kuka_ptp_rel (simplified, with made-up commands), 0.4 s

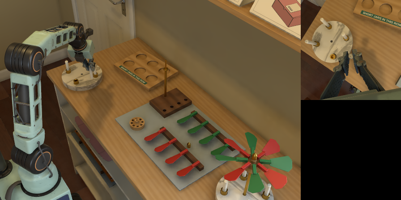R joints -22 9 19 104 -1 44 -4, 436 351 1011, 29 29 -91, 71 -70 0, 12. Torso joints 242. Base. Camera -91 -937 2019, 41 62 -67, 83 -56 -2

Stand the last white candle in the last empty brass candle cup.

PTP_REL {A1 -7.82, A2 3.33, A3 2.20, A4 0.40, A5 -6.87, A6 -3.38, A7 10.51}
GRIP(0.0)
